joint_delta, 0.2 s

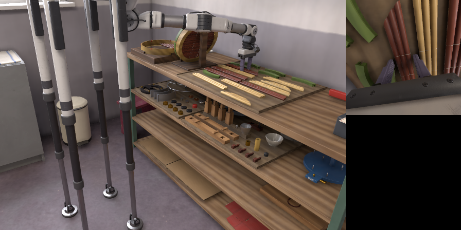R joints 37 89 -106 42 -79 78 95, 907 -192 849, 1 1 -100, -100 0 -1, 48. Torso joints 676. Base. Camera -450 -1319 1365, 53 73 -44, 81 -58 2

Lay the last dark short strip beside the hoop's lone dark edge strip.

R501500500503500499502481
